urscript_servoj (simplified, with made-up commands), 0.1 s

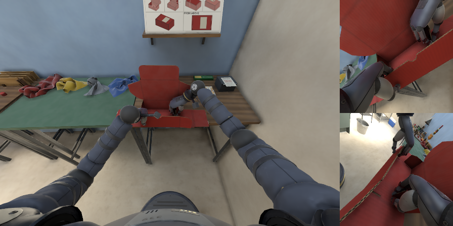R joints 52 12 -41 66 70 -82 -57, 591 -30 887, 2 0 -100, 1 100 0, 0, tips 17 38 123, 20 54 124, 5 50 124, -12 49 121, -25 51 109. L joints 24 22 -31 118 11 -95 38, 510 146 903, 0 1 -100, -100 -2 0, 2, tips 13 -40 121, 20 -57 123, 4 -56 123, -13 -58 122, -28 -60 109. Torso joints 717. Base. Head 1 49. Camera 124 2 1426, 66 1 -75, 1 -100 0
right: servoj([0.9078, 0.2115, -0.7217, 1.1483, 1.2214, -1.4270, -1.0033])
right: rq_move(255)
right: set_thumb([0.017, 0.038, 0.123])
right: set_index([0.020, 0.054, 0.124])
right: set_middle([0.005, 0.050, 0.124])
right: set_ring([-0.012, 0.049, 0.121])
right: set_little([-0.025, 0.051, 0.109])
left: servoj([0.4215, 0.3916, -0.5474, 2.0551, 0.1905, -1.6644, 0.6632])
left: rq_move(250)
left: set_thumb([0.013, -0.040, 0.121])
left: set_index([0.020, -0.057, 0.123])
left: set_middle([0.004, -0.056, 0.123])
left: set_ring([-0.013, -0.058, 0.122])
left: set_little([-0.028, -0.060, 0.109])
set_torso([0.717])
set_base([0.000, 0.000, 0.0000])
set_head([0.0120, 0.8497])

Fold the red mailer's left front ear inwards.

right: servoj([0.9038, 0.2018, -0.7266, 1.1040, 1.2228, -1.4186, -1.0324])
right: set_thumb([0.016, 0.048, 0.120])
right: set_index([0.020, 0.049, 0.123])
right: set_middle([0.005, 0.049, 0.124])
right: set_little([-0.027, 0.051, 0.109])
left: servoj([0.4365, 0.3722, -0.5606, 2.0378, 0.1818, -1.6651, 0.6670])
left: rq_move(255)
left: set_thumb([0.019, -0.062, 0.111])
left: set_index([0.020, -0.042, 0.117])
left: set_middle([0.004, -0.050, 0.121])
left: set_ring([-0.013, -0.055, 0.122])
left: set_little([-0.028, -0.057, 0.109])
set_base([0.000, 0.000, -0.0002])
set_head([0.0093, 0.8497])
